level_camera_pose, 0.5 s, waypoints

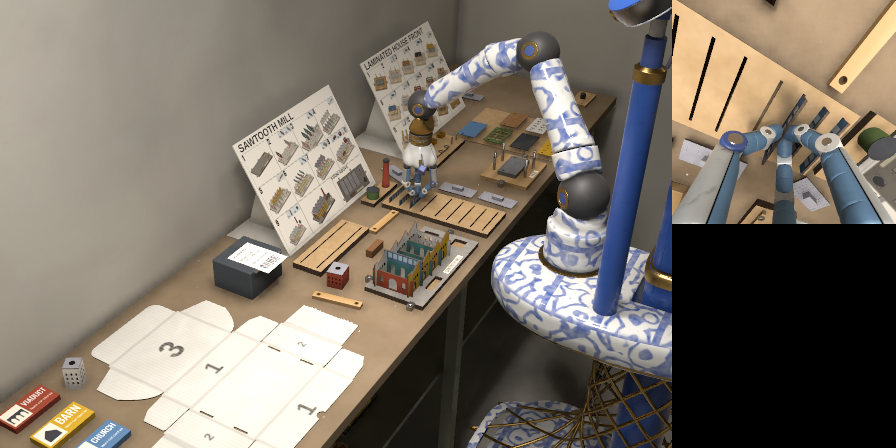R 204 1157 2006, 0 100 0, -85 0 52, 0, tips 0 -10 146, 5 4 146, -6 4 145. Base. Camera 1180, -1 53 85, 100 1 0
R551789752500600500415500552000t500500500i500500500m500500500 B500500500

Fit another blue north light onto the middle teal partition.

R550778743500600501404500530001t500513493i484490489m515491490
